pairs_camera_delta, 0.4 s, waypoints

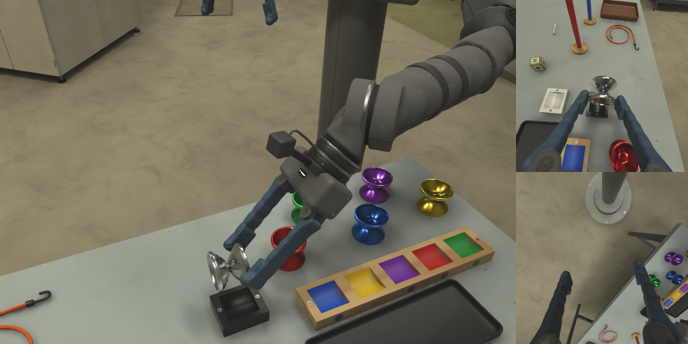R -38 -310 895, 1 80 60, 91 24 -34, 124. L -16 117 616, -63 75 19, -36 -50 79, 54. Camera 1360, -1 -80 -60

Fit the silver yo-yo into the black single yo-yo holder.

L: position x=+10 y=+24 z=+11 rotation rx=+3.7 ry=-2.9 rz=+0.3 grip=-12
